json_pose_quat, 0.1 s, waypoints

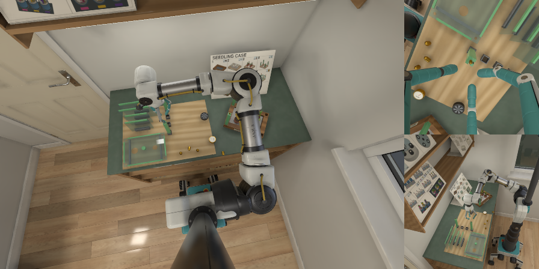R 498 129 246, -1 0 -100, 100 0 -1, 33, tips 0 -34 199, 15 9 199, -15 9 199. Base. Camera 55 -12 1032, 35 -6 -93, -17 -99 0
{"arm": {"position": [0.498, 0.129, 0.246], "rotation": [0.001, -0.706, -0.709, 0.004], "gripper": 0.033, "thumb": [0.000, -0.034, 0.199], "index": [0.015, 0.009, 0.199], "middle": [-0.015, 0.009, 0.199]}, "base": [0.000, 0.000, 0.000]}

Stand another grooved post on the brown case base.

{"arm": {"position": [0.499, 0.140, 0.210], "rotation": [0.001, -0.701, -0.713, 0.003], "index": [0.016, 0.009, 0.200]}, "base": [0.000, 0.000, 0.001]}
